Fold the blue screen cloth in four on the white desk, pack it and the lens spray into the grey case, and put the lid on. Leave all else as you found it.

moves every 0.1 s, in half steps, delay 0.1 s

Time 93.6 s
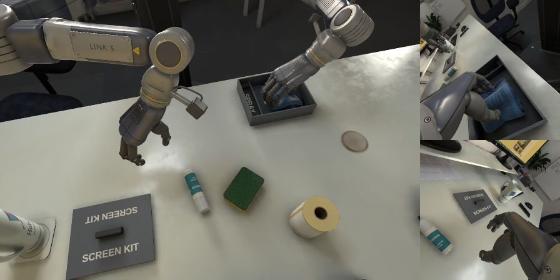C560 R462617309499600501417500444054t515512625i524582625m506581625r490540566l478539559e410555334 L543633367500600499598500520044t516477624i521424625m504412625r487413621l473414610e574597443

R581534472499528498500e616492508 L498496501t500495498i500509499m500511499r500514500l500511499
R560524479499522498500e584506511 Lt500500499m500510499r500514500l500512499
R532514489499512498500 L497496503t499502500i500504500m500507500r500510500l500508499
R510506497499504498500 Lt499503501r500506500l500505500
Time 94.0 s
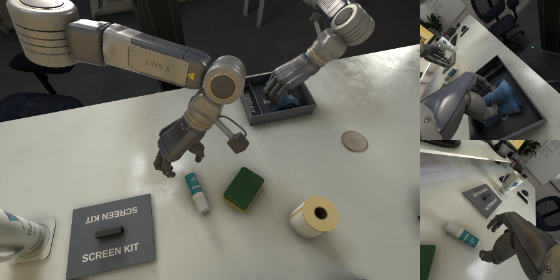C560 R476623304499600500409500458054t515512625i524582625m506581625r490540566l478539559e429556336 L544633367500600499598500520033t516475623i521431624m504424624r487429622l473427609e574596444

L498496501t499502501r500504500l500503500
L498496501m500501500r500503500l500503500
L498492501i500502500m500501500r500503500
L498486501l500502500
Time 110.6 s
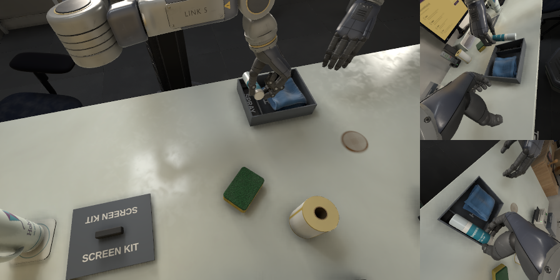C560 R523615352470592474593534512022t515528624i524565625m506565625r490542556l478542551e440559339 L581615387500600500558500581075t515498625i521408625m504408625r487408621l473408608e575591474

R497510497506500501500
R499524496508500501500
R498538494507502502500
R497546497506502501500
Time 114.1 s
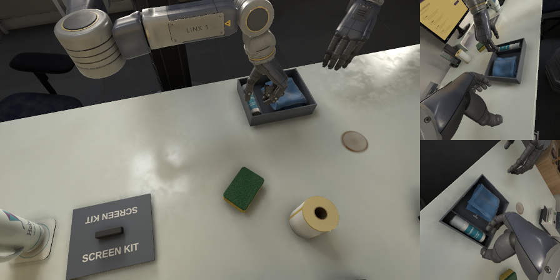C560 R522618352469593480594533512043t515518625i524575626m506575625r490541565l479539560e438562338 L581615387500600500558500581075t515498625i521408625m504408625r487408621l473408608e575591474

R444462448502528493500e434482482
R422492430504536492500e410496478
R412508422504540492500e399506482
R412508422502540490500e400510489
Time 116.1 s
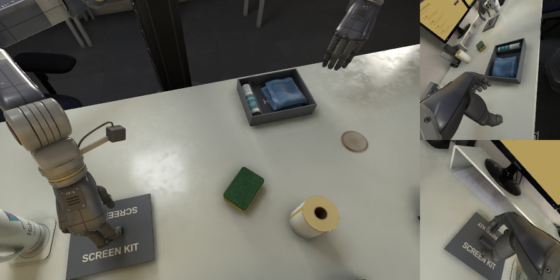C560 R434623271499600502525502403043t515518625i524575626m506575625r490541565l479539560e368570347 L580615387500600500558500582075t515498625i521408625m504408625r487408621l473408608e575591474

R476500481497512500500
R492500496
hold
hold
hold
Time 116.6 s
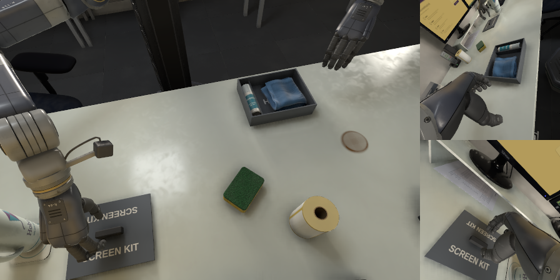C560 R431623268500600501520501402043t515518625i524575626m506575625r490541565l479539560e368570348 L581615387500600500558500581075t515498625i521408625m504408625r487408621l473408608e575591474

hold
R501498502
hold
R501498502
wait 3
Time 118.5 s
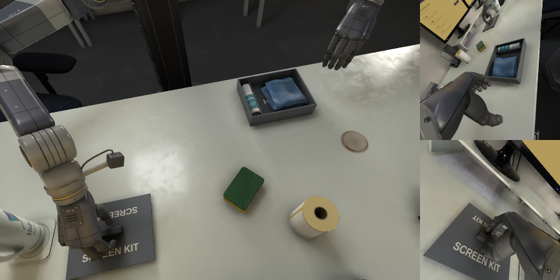C560 R431636269500600500520500402034t515523624i524571625m506571625r490541566l478539560e368576348 L581615387500600500558500582075t515498625i521408625m504408625r487408621l473408608e576591473

hold
hold
Rt500505500i500495500m500496500
hold
Ri500495500m500496500
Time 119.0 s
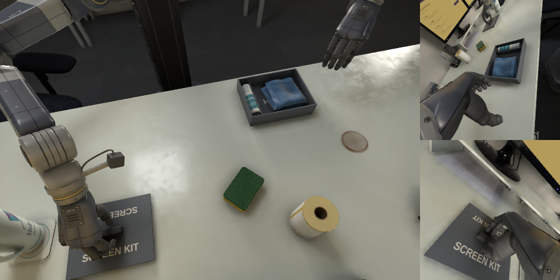C560 R432635269500600500520500402027t515526624i524567625m506568625r490541566l478539560e368576348 L581615387500600500558500581075t515498625i521408625m504408625r487408621l473408608e576591473

Rt500504500i500495500m500496500
Ri500495500m500496500
Rt500503500i500495500m500496500
Rt500503500i500495500m500496500
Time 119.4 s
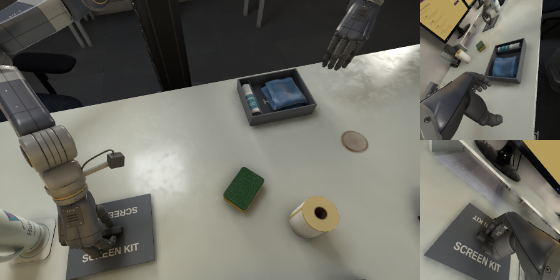C560 R432635269500600500520500402018t515530624i524561626m506564625r490541566l478539560e368576348 L581615387500600500558500581075t515498625i521408625m504408625r487408621l473408608e576591473

Rt500504500i500494500m500496500
Rt500501500i500499500m500496500
Rt500499500m500496500
Rm500495500
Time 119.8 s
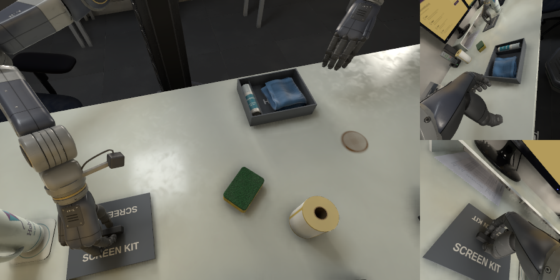C560 R432635269500600500520500402015t515530625i524559626m506559625r490541566l478539560e368576348 L581615387500600500558500581075t515498625i521408625m504408625r487408621l473408608e576591473

Rt501510498i499493499m500498499r500500499l501500499
Rt502519494i498490497m500495497r500500497l501500497
Rt502526491i498488495m500492495
R498496501t502524491i498488495r500500497l501500497
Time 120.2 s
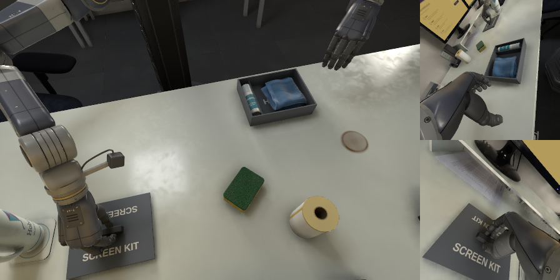C560 R431635269500600500520500402011t515532624i524558626m506558625r490540564l479539558e368576348 L581615387500600500558500581075t515498625i521408625m504408625r487408621l473408608e576591473

R498488501i498487495m499491495r500500497l501500497
R501466502r500500497
R503442503m499490495r500500497l500500498
R519432520r500500497l500500498
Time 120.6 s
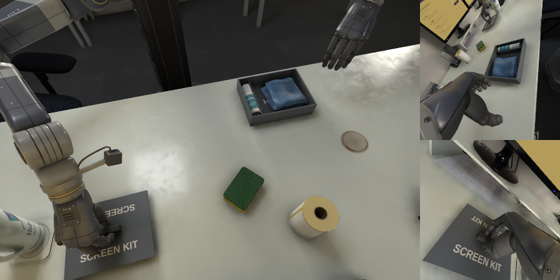C560 R432629269500600500520500402011t515533624i525558626m506559625r490540560l479539555e368573348 L581615386500600500558500581075t515498625i521408625m504408625r487408621l473408608e576591473

R548440546e506462495
R573454567r500501498l500501498e517464489
R586466577e526466484
R589474580e536478478
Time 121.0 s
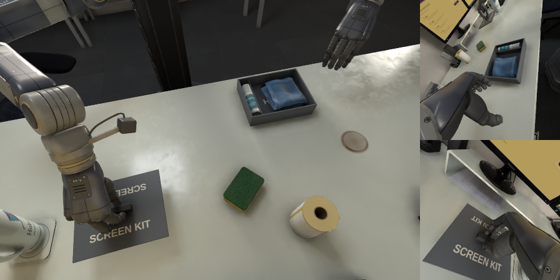C560 R446619282500600500520500402011t515533624i525557626m506559625r490541558l479540552e371565346 L581615387500600500558500582075t515498625i521408625m504408625r487408621l473408608e576591474

R589474580t503523492r499501499l500501499e548478473
R589478583e557480471
R589482583e562478472
R590484581r500501499l500501499e572480472
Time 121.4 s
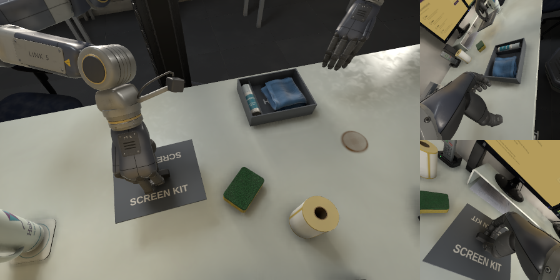C560 R466614299500600500520500402011t515533624i525557626m506559625r490542557l478541551e382560340 L581615387500600500558500581075t515498625i521408625m504408625r487408621l473408608e576591473

R590488581e581486472
R590490581e591492475
R589492583e596490481
R589494583e604492487
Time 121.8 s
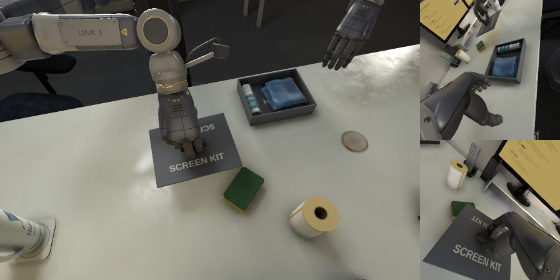C560 R486612317500600500520500402011t515533624i525557626m506559625r490542556l478542551e402557335 L581615387500600500558500581075t515498625i521408625m504408625r487408621l473408608e576591473

R589496583e610496495
R590500581500498500500e611502502
R589504583e614504513
R589506583t504523492i497486495m499490496r500501500e614504523
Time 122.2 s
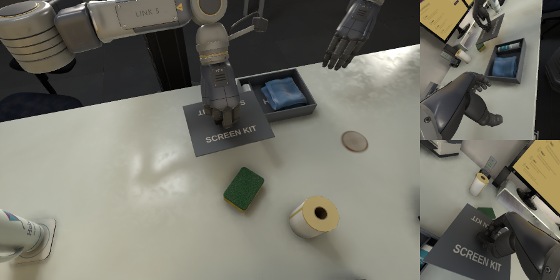C560 R506612335500600500521500402011t515533624i525557626m506559625r490542556l478542551e426557336 L581615387500600500558500581075t515498625i521408625m504408625r487408621l473408608e576591473

R587508581e611508531
R587510581e608512540
R587512581e606512550
R578512573
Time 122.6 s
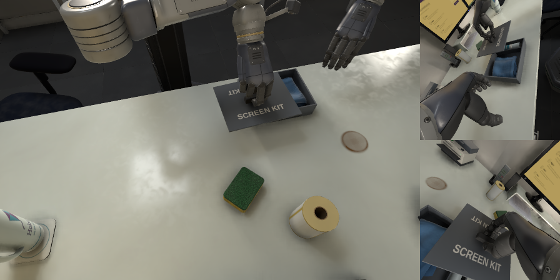C560 R526615353500600500520500402011t515532624i525557626m506558625r490543556l478542551e450559344 L581615387500600500558500581075t515498625i521408625m504408625r487408621l473408608e576591473

R559510555
R534506535
R511500514
hold
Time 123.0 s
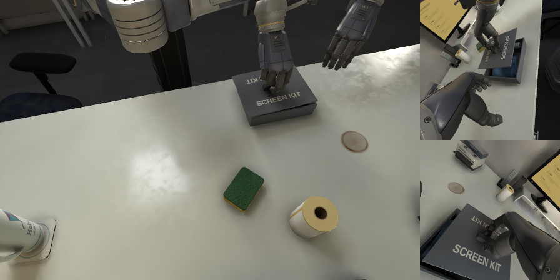C560 R535617361500600500521500402011t515532624i525557626m506558625r490543556l478542551e460561351 L581615387500600500558500581075t515498625i521408625m504408625r487408621l473408608e576591473

hold
hold
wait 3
R496498501t505524491i496486494
hold
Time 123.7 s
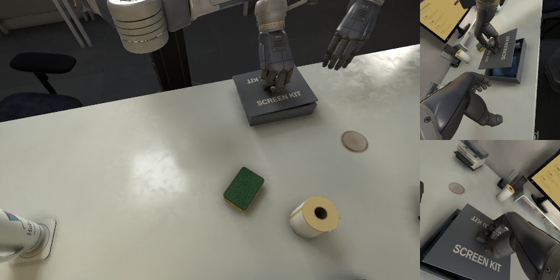C560 R535616361500600500521500402011t515532624i525557626m506558625r490543556l478542551e460561351 L581615387500600500558500581075t515498625i521408625m504408625r487408621l473408608e576591473

R497498500
hold
R498498501
R504502507
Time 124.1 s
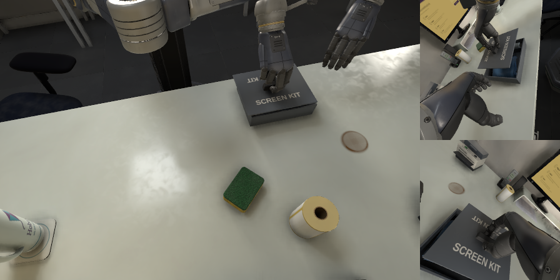C560 R535616361500600500521500402011t516532625i524557626m506558625r490543556l478542551e460561351 L581615387500600500558500581075t515498625i521408625m504408625r487408621l473408608e576591473

R508508516500502497500
R515516524
R518522524502502499500e525510521
R511524517502502499500
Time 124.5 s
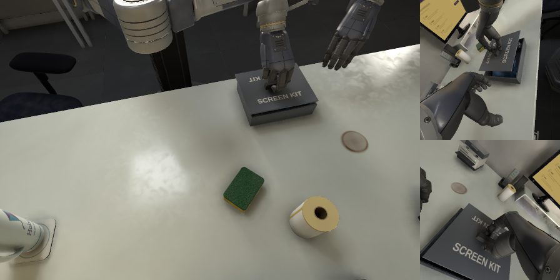C560 R538619364501600500520500402011t516532625i524557626m506558625r490543556l478542551e464563354 L581615387500600500558500581075t515498625i521408625m504408625r487408621l473408608e576591473

R502522506
R498518501
R498514501
R498510501
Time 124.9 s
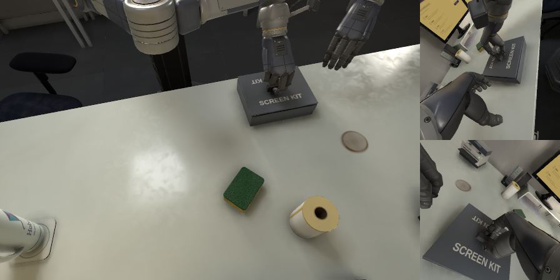C560 R539624366501600501519500402011t516532625i524557626m506558625r490543556l478542551e465566354 L581615387500600500558500581075t515498625i521408625m504408625r487408621l473408608e576591473

R497506500
Rt503524491m500492496
hold
hold
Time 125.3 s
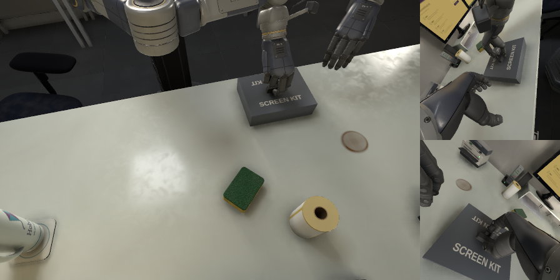C560 R539625366502600500519500402011t516532625i524557626m506558625r490543556l478542551e465566354 L581615387500600500558500581075t515498625i521408625m504408625r487408621l473408608e576591473

hold
hold
hold
hold
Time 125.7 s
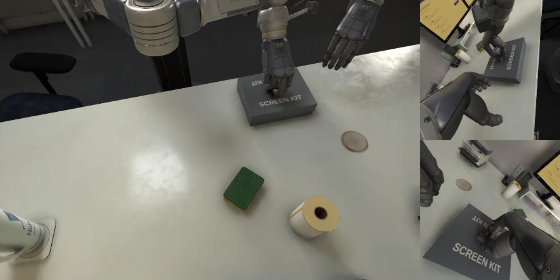C560 R539625366502600501519500402011t516532625i524557626m506558625r490543556l478542551e465566354 L581615387500600500558500581075t515498625i521408625m504408625r487408621l473408608e576591473

hold
Rt501512496i499493497m500496498
Rt500501500i500499500m500499500
Rt500499500i500501500m500501500
Rt500498500i500503500m500503500
Rt500497500i500504500m500504500
Rt500493500i499510500m500508500r500499502l500499501
